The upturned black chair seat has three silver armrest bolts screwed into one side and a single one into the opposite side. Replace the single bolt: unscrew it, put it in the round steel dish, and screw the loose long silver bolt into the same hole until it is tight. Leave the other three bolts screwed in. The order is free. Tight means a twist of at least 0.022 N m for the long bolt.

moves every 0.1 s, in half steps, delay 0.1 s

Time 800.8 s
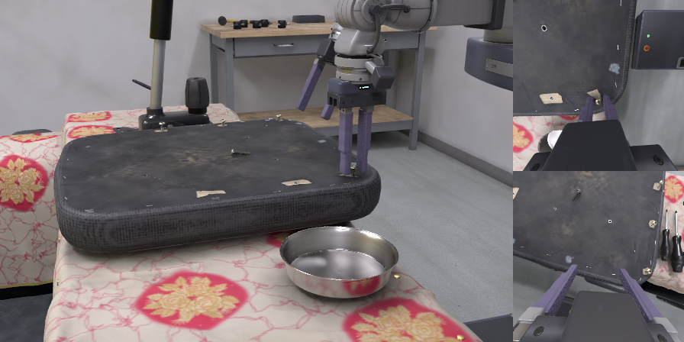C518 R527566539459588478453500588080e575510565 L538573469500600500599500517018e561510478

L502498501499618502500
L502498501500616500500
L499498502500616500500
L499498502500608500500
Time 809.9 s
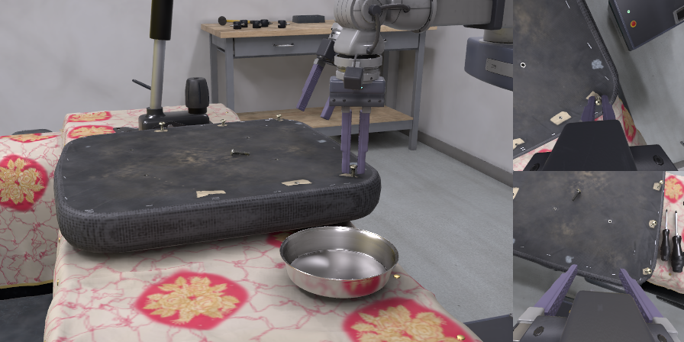C518 R527566539459588478453500588080e575510565 L538573469500600500600500508012e561510478

L500498500500384500500
L500498500500384500500
L502498501500384500500
L502498501500384500500
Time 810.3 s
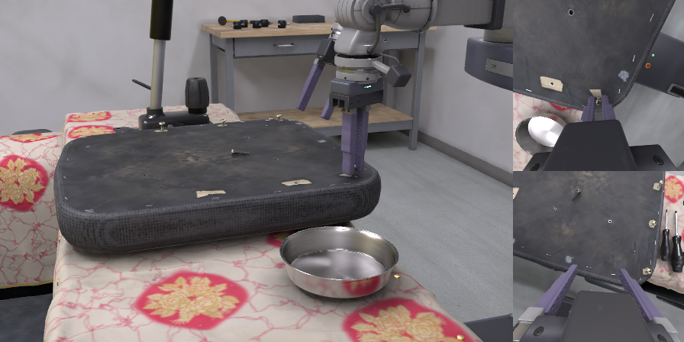C518 R527565539459588478453500588080e575510565 L537573469500600500561500579012e561510479

L502498501500384500500
L502498501500384500500
L502498501500384500500
L502498501501384498500
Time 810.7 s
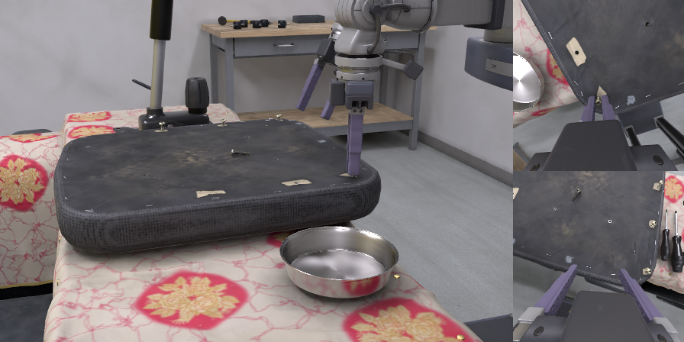C518 R527565539459588478453500588080e575510565 L537573469499600499483501598012e561510479

L502498501503384500500
L502498501502382501500
L502498501500384500500
L502498501500384500500
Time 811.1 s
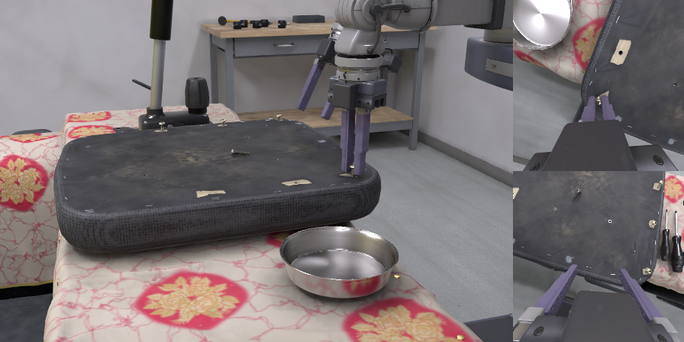C518 R527565539459588478453500588080e575510565 L537573469499600500415500553012e561510478

L502498501500384500500
L500498503500386500500
L500498503501386498500
L500498503502384501500
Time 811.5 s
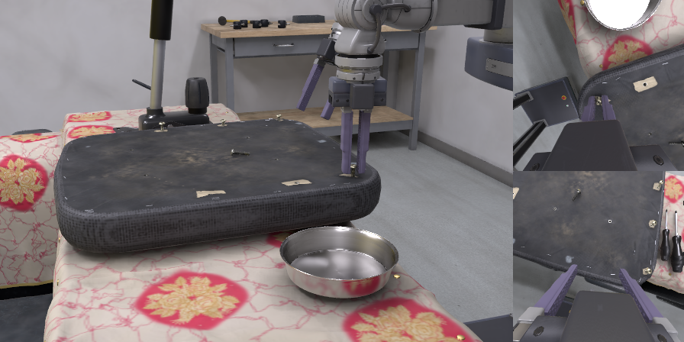C518 R527565539459588478453500588080e575510565 L538573469500600499404500473012e561510479

L500498503502384501500
L500498503500384500500
L499498502500384500500
L499498502500384500500
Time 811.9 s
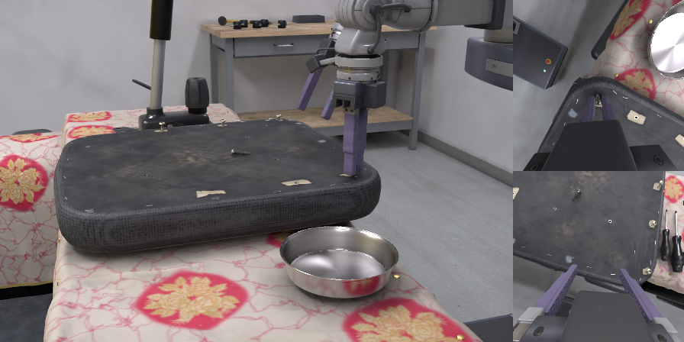C518 R527565539459588478453500588080e575510565 L538573469500600500455500411012e561510479

L499498502502392501500
L500498500500430500500
L500498500500470500500
hold
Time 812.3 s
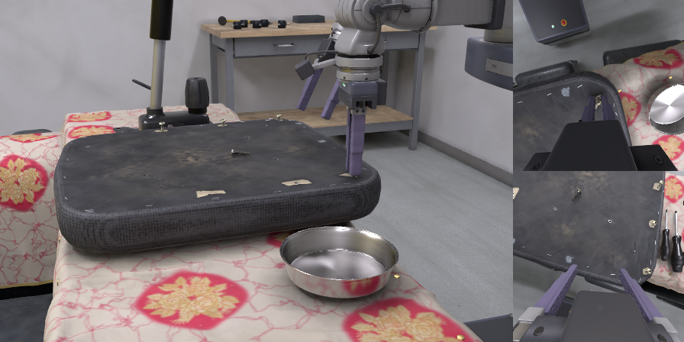C518 R527565539459588478453500588080e575510565 L538573469500600500516500401012e561510478

hold
L500498500500500500500
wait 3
L500498500500504500506
L499498502500514500500
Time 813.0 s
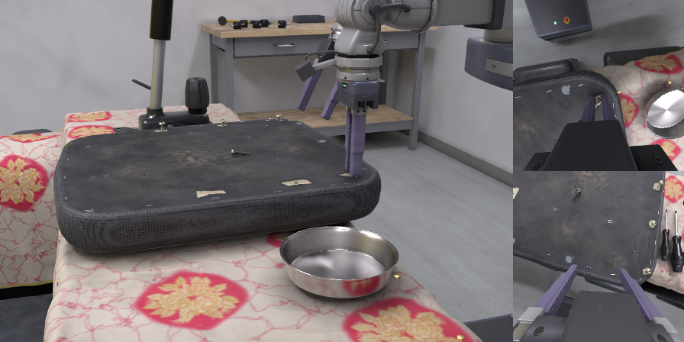C518 R527565539459588478453500588080e575510565 L538573469500600500517500401012e561510478

L499498502500552500500
L500498500500592500500
L502498501500612500500
L502498501500618500500
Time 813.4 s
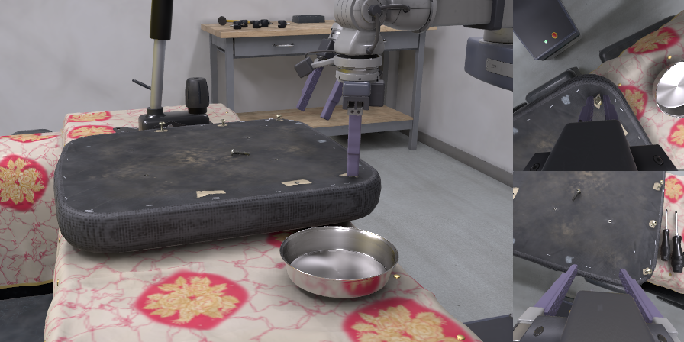C518 R527566539459588478453500588080e575510565 L538573469500600500463500407018e561510478

L502498501500618500500
L500498500500618500500
L500498500500616500500
L500498500500616500500
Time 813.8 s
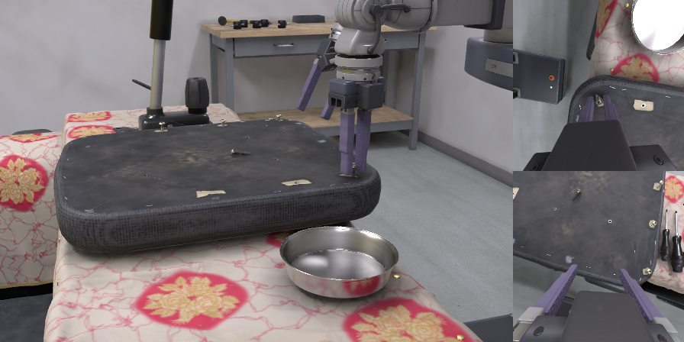C518 R527566539459588478453500588080e575510565 L538573469500600500406500465018e561510479

L500498500500616500500
L500498500500616500500
L502498501500618500500
L502498501500616500500
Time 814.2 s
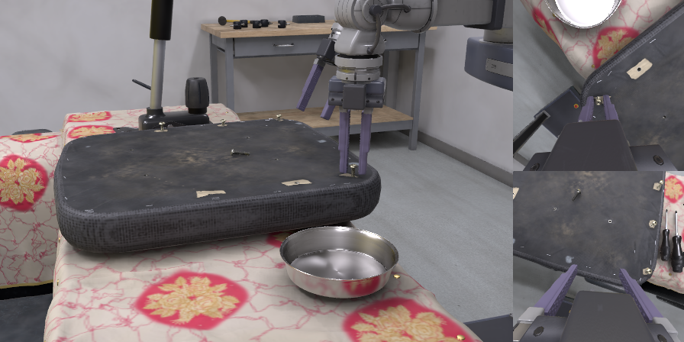C518 R527566539459588478453500588080e575510565 L538573469500600500411500546018e561510478

L500498500500616500500
L500498500498616499500
L500498500498618499500
L500498503500616500500
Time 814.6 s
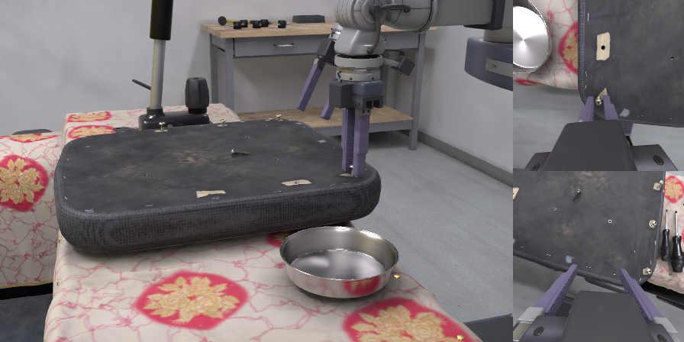C518 R527566539459588478453500588080e575510565 L538573469500600500475500597018e561510479

L502498501500616500500
L500498500500616500500
L500498500500614500500
L500498500500616500500
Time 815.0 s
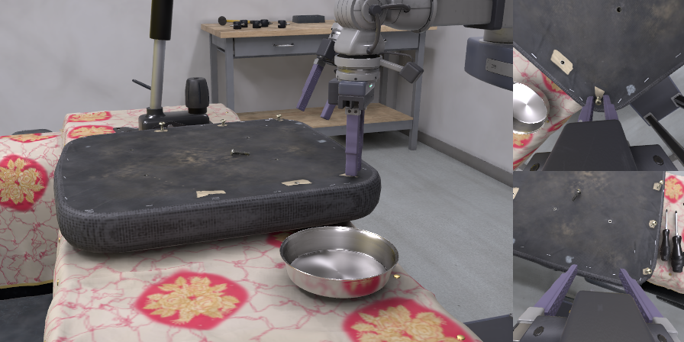C518 R527566539459588478453500588080e575510565 L537573469500600500554500584018e561510478

L502498501500618500500
L500498500500618500500
L500498500500616500500
L500498500500616500500
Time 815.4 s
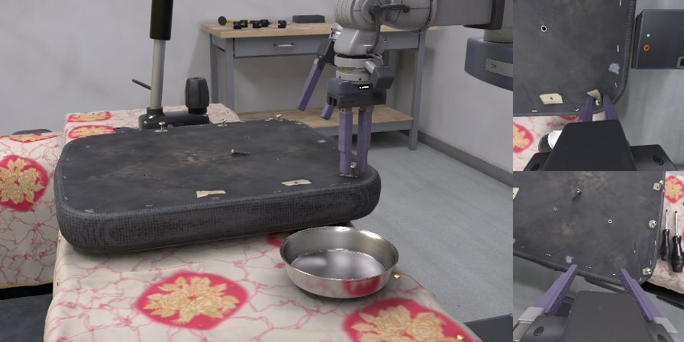C518 R527566539459588478453500588080e575510565 L537573469500600500599500516018e561510478

L502498501500616500500
L502498501500616500500
L500498500500616500500
L500498500500608500500
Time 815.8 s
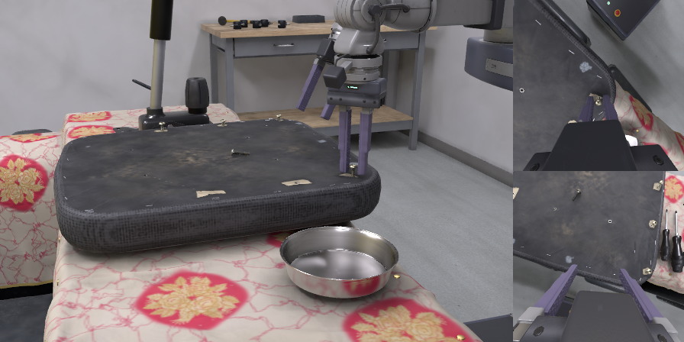C518 R527566539459588478453500588080e575510565 L538573469500600500578500438018e561510478

L500498500500570500500
L502498501500526500500
hold
hold
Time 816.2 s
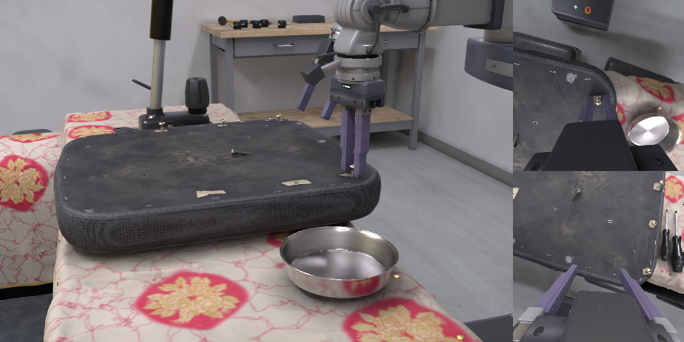C518 R527566539459588478453500588080e575510565 L538573469500600500555500417018e561510479

L500498500502498501492
L500498500502488501500
L500498500499450502500
L500498500498410499500
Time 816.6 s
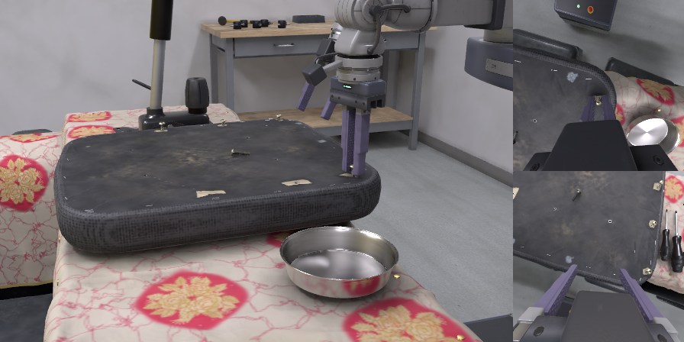C518 R527566539459588478453500588080e575510565 L538573469500600500567500426013e561510478

L500498500500390500500
L500498500500384500497
L500498500500384500497
L500498500500384500497
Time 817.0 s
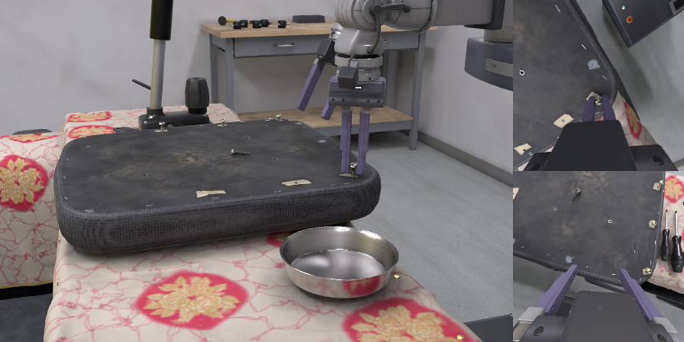C518 R527566539459588478453500588080e575510565 L538573469500600500600500497012e561510478

L500498500500382500497
L500498500500382500497
L502498501500384500497
L502498501500384500497
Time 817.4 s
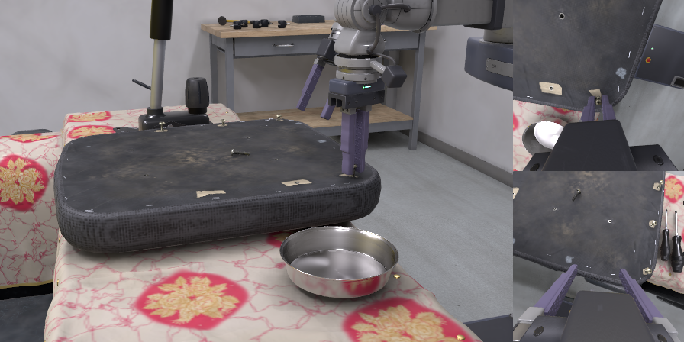C518 R527565539459588478453500588080e575510565 L538573469500600500569500572012e561510478

L502498501500384500497
L502498501500384500500
L502498501500384500500
L502498501501382498500
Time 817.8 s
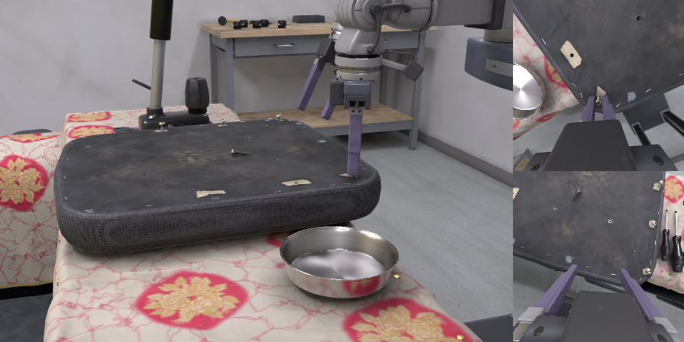C518 R527565539459588478453500588080e575510565 L537573469500600499493500600012e561510479

L502498501501382498500
L502498501500384500497
L502498501500384500497
L500498500500384500500
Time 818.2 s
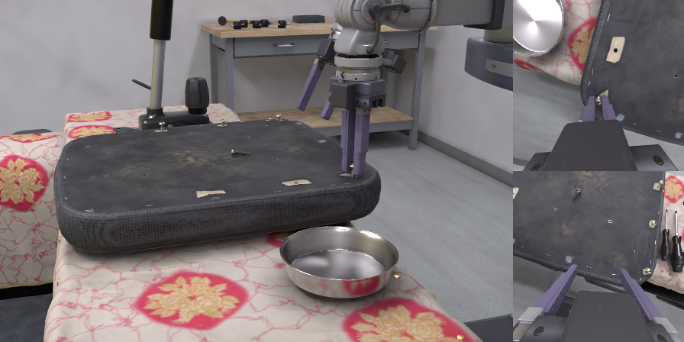C518 R527566539459588478453500588080e575510565 L538573469500600500422500562012e561510479

L500498500500384500500
L500498500500384500500
L500498500500384500500
L500498500500384500500
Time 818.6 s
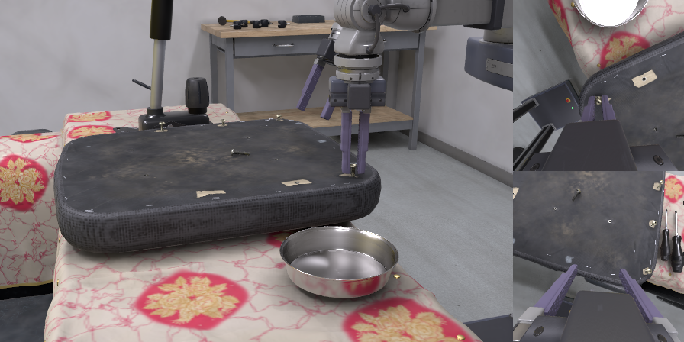C518 R527566539459588478453500588080e575510565 L538573469500600500401500484012e561510478

L500498500499382502500
L500498500499384502500
L502498501500384500500
L502498501500384500500
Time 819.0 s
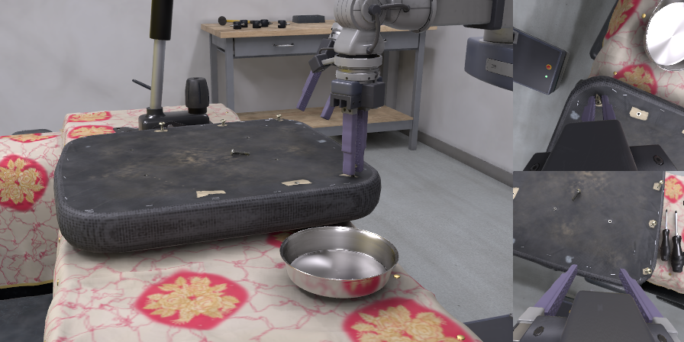C518 R527565539459588478453500588080e575510565 L537573469500600500446500416012e561510479

L502498501500382500500
L502498501500392500500
L502498501500430500500
hold
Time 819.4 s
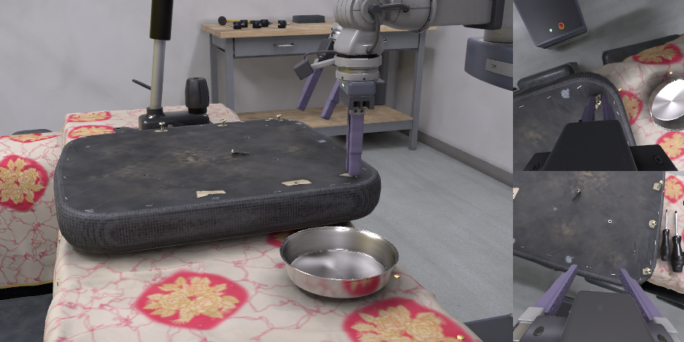C518 R527565539459588478453500588080e575510565 L537573469500600500514500401012e561510478

L502498501500496500500
hold
L500498500500500500500
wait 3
L500498500500500500500
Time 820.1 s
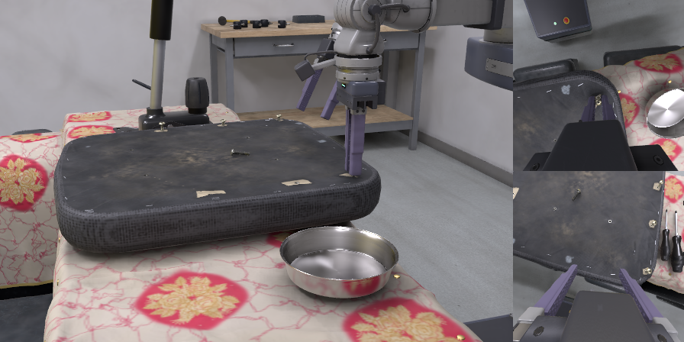C518 R527566539459588478453500588080e575510565 L537573469500600500517500401012e561510478

hold
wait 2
L500498500500502500506
L502498501500504500500
L502498501500514500500
